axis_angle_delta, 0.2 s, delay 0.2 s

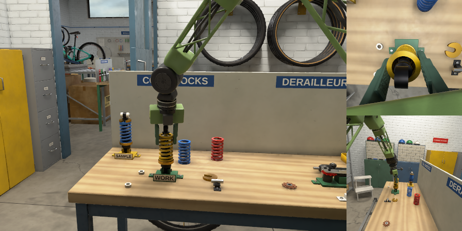R 805 166 128, 20 -14 -97, -56 -83 1, 50. Base. Camera 86 773 429, 73 -65 -21, -67 -75 0

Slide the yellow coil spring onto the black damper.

position: 0.0 0.0 -0.3; gripper: 7.1
base: 0.0 0.0 0.0
